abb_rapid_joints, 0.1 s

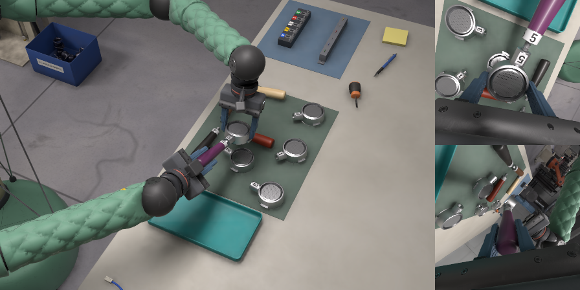R joints 86 22 -91 80 -33 34 -31, 888 199 163, 0 94 -33, -81 20 56, 29. L joints 72 47 -59 85 86 -98 136, 887 348 123, 0 -21 -98, -98 -20 4, 69. Torso joints 619. Camera 1434 -529 1291, -37 53 -77, 84 54 -3
T_ROB_R: MoveAbsJ [85.6,21.6,-91.5,80.1,-33.1,34.0,-31.3], vmax, fine, tool0;
T_ROB_R: g_MoveTo 29.0;
T_ROB_L: MoveAbsJ [71.8,47.4,-59.4,85.1,86.0,-98.2,136.1], vmax, fine, tool0;
T_ROB_L: g_MoveTo 69.0;
Set_torso [619.5];

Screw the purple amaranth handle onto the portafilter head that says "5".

T_ROB_R: MoveAbsJ [89.4,21.1,-97.2,79.9,-24.0,32.6,-7.8], vmax, fine, tool0;
T_ROB_R: g_MoveTo 0.0;
T_ROB_L: MoveAbsJ [71.8,47.4,-59.3,85.1,86.2,-98.1,136.0], vmax, fine, tool0;
T_ROB_L: g_MoveTo 59.0;
